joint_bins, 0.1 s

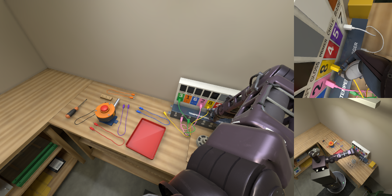R joints -40 98 -37 81 148 10 118, 268 -632 129, 83 -18 -53, -55 -40 -73, 0, tips 12 34 103, 13 48 107, 5 37 56, -8 34 51, -18 33 46. Torso joints 853. Base. Head -37 46. Camera 123 -33 729, 55 -42 -72, -60 -80 1

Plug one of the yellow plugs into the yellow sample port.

128 128 128 128 128 128 128 2 128 128 128 128 128 128 128 128 128 128 128 128 128 128 128 128 128 128 128 128 128
